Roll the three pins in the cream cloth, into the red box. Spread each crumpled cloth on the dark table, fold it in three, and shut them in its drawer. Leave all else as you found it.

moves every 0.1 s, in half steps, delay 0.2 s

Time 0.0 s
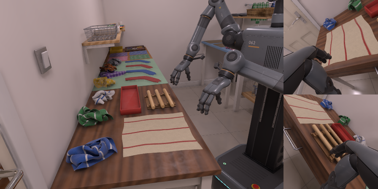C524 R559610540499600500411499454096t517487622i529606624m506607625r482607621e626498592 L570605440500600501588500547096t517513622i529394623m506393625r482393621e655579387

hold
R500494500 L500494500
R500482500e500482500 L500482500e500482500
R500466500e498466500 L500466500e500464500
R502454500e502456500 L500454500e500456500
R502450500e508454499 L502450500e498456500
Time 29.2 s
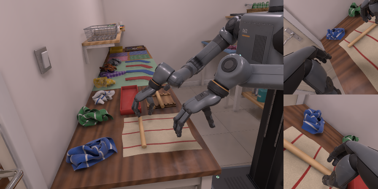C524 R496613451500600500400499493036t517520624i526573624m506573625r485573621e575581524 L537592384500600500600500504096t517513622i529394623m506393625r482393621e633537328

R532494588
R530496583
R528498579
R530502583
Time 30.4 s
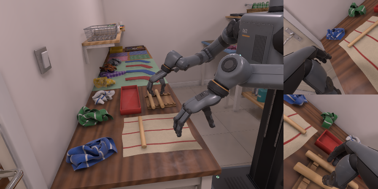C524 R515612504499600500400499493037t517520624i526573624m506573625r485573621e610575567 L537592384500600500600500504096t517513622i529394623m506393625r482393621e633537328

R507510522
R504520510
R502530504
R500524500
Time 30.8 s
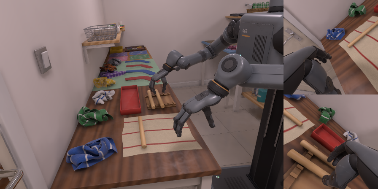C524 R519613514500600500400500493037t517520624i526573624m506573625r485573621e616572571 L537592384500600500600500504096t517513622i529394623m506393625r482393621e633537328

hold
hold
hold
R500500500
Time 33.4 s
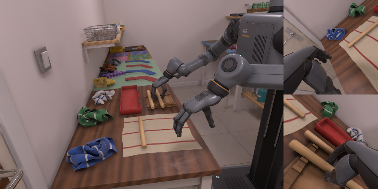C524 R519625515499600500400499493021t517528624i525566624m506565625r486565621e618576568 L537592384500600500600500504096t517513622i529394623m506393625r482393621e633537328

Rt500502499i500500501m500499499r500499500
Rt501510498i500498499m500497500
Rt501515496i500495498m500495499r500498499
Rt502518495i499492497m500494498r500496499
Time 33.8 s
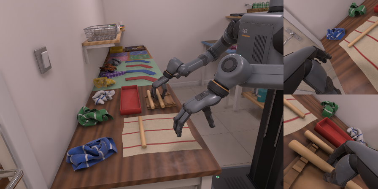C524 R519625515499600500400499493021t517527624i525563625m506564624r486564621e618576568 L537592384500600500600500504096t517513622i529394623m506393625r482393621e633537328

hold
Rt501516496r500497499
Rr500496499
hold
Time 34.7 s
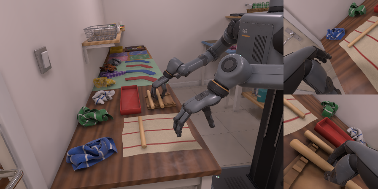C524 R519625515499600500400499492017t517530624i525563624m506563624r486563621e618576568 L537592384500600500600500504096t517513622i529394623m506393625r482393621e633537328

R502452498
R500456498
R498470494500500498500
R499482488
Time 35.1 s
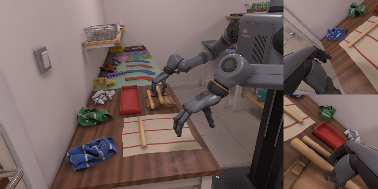C524 R519618514499600499400499493017t517530624i525563624m506563624r486562621e618574570 L537592384500600500600500504096t517513622i529394623m506393625r482393621e633537328

R497490478
R493492468
R492492458
R488492447
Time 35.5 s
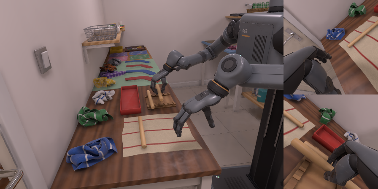C524 R519613511500600500400500493017t517530624i525563624m506563624r486562621e615574569 L537592384500600500600500504096t517513622i529394623m506393625r482393621e633537328

R487494435e453518470
R485494425
R484494421
R482496417
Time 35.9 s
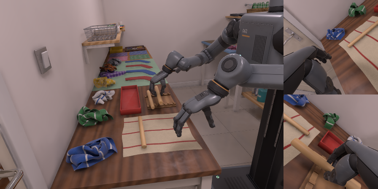C524 R517612500500600500400500493017t517530624i525563624m506563624r486562621e607578564 L537592384500600500600500504096t517513622i529394623m506393625r482393621e633537328

R484498417
R484498419
R485498423
R485498427
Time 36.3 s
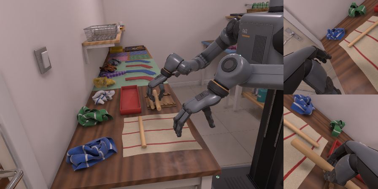C524 R512611481501600500400501493017t517530624i525563624m506563624r486562621e595583552 L537592384500600500600500504096t517513622i529394623m506393625r482393621e633537328

R485500427
R483502423e460500444
R484506421e463496442
R484508419e467498438
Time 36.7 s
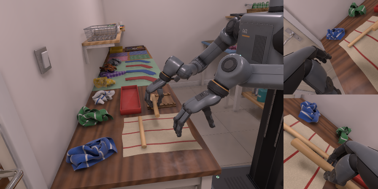C524 R509611464501600500400501493017t517530624i525563624m506563624r486562621e586585540 L537592384500600500600500504096t517513622i529394623m506393625r482393621e633537328

R485512423e473498439
R487514431e478496445
R489514441
R492514452
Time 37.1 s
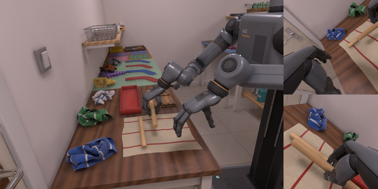C524 R505614448501600500400501493017t517530624i525563624m506563624r486562621e579584526 L537592384500600500600500504096t517513622i529394623m506393625r482393621e633537328

R494516466
R497518478
R498524490
R500528496
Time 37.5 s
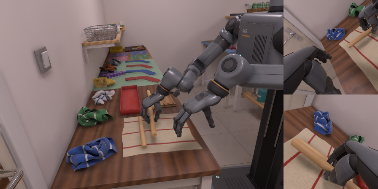C524 R504617439500600500400500493017t517530624i525563624m506563624r486562621e576583517 L537592384500600500600500504096t517513622i529394623m506393625r482393621e633537328

R500536500
R500538500
R502524500
R502508500
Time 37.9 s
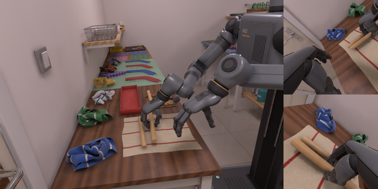C524 R503624437500600500400500493017t517530624i525563624m506563624r486562621e577584516 L537592384500600500600500504096t517513622i529394623m506393625r482393621e633537328

hold
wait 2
R498502500
R498506500
R500506500
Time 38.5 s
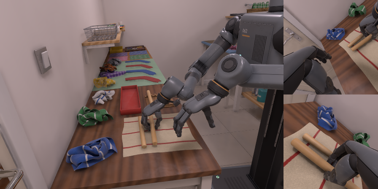C524 R504626437500600500400500493017t517530624i525563624m506563624r486562621e578585515 L537592384500600500600500504096t517513622i529394623m506393625r482393621e633537328

R502504502t501515496m500493498
R500504502
R500506500
R500506500
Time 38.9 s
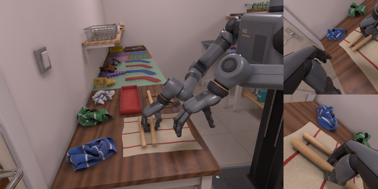C524 R503628437500600500400500493017t517530624i525563624m506563624r486562621e578585515 L537592384500600500600500504096t517513622i529394623m506393625r482393621e633537328

R500506500
R500500500t501518494i499491497m500495498
hold
hold
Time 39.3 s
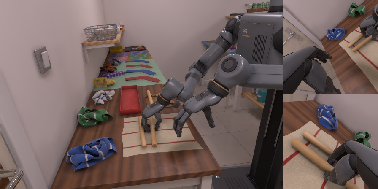C524 R503629437500600500400500493017t517530624i525563624m506562625r486562621e578585515 L537592384500600500600500504096t517513622i529394623m506393625r482393621e633537328

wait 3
Rt501517495
Rt501515496i499493498m500496499r500499499
Rt500506498i500499499m500501499r500503500
Rt500497500i500504500m500505500r500505500
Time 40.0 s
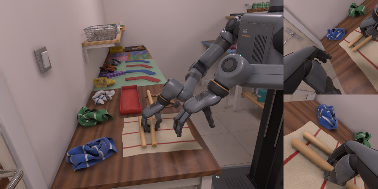C524 R503629437500600500400500493017t517530624i525563624m506563625r486562621e578585515 L537592384500600500600500504096t517513622i529394623m506393625r482393621e633537328

Rt500495500i500505500m500506500r500505500
Rt500494500i500505500m500505500r500505500
Ri500502500m500502500
Rt500498500
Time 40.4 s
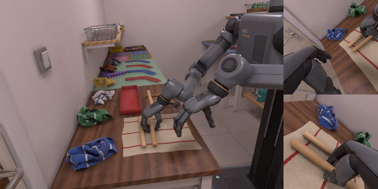C524 R503629437500600500400500493023t517528624i525567624m506567625r486566621e578585515 L537592384500600500600500504096t517513622i529394623m506393625r482393621e633537328

hold
Rt500501500
Rt500501500
hold
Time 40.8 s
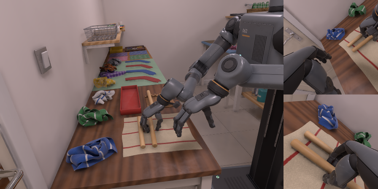C524 R503629437500600500400500493029t517524624i526569624m506569624r485570621e578585515 L537592384500600500600500504096t517513622i529394623m506393625r482393621e633537328

hold
R500492500
R498482500500498502500
R498476500
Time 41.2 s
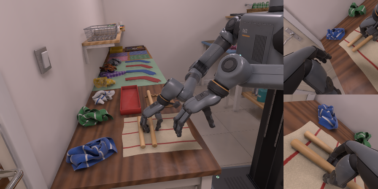C524 R503629437500600500400500493028t517525624i526569624m506569624r485570621e578585515 L537592384500600500600500504096t517513622i529394623m506393625r482393621e633537328

R498476500
R498476500
R498480502
R500488500
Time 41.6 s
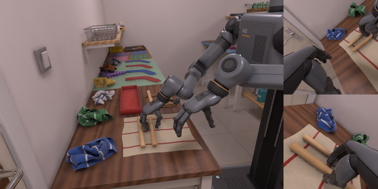C524 R503625437499600499400499492028t517525624i526569624m506569624r485570621e577585516 L537592384500600500600500504096t517513622i529394623m506393625r482393621e633537328

R500496500
hold
hold
R498500500t500494500i501506500m500506500r499506500
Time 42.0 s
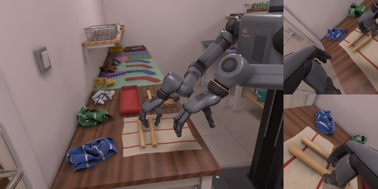C524 R503621437499600500400499492028t517525624i526569624m506569624r485570621e577584516 L537592384500600500600500504096t517513622i529394623m506393625r482393621e633537328

R494500500t500488500i501511500m500511500r499511500
R490500498t500484500i501516500m500516500r499513500
R490500498t500483500i502517500m500517500r499515500
R490500500t500482500i502517500m500517500r498517500
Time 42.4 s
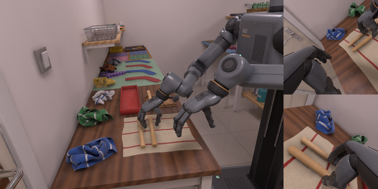C524 R502621437499600500400499492045t517517624i526577624m506578625r485578621e577584515 L537592384500600500600500504096t517513622i529394623m506393625r482393621e633537328

R488500499t500485500i502517500m500517500r498518500
R488500497502500500500t500488499i501511500
R488500497
R490500498
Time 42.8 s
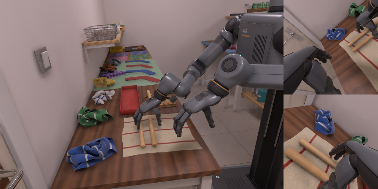C524 R500622437500600500400500492084t517497624i528598625m506597625r483597622e576583514 L537592384500600500600500504096t517513622i529394623m506393625r482393621e633537328

R490500500
R492500500
R492500500
hold
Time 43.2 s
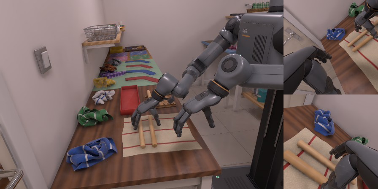C524 R497622436500600501400500493096t517491623i529603625m506603625r482602621e574582513 L537592384500600500600500504096t517513622i529394623m506393625r482393621e633537328

hold
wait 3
R500502500
R500506500
R500510500
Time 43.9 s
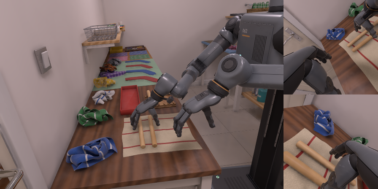C524 R496622436500600501400500493096t517491623i529603625m506603625r482602621e574582512 L537592384500600500600500504096t517513622i529394623m506393625r482393621e633537328

R502512500
R502512500498500498500
R500512500
R500510500
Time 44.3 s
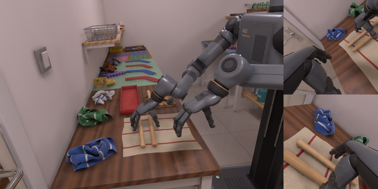C524 R496623436500600501400500493096t517491623i529603625m506603625r482602621e574582512 L537592384500600500600500504096t517513622i529394623m506393625r482393621e633537328

R500512500
R500512500
R502512502
R502508502
